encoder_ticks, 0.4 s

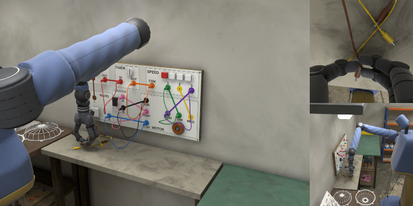R joints 105 5 -122 99 -56 9 -91, 700 120 854, 1 3 -100, 7 -100 -3, 0, tips 0 -16 157, 15 3 159, -15 8 159. Torso joints 705. Base. Camera -398 -933 1526, 83 48 -29, 50 -87 -1
3238,2104,659,3177,1409,2149,1015,0,0,-16,157,15,3,159,-15,8,159,705,0,0,2048

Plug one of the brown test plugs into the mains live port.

3271,2127,756,3204,1315,2191,1378,0,0,8,141,15,-15,147,-15,-14,146,704,0,0,2048
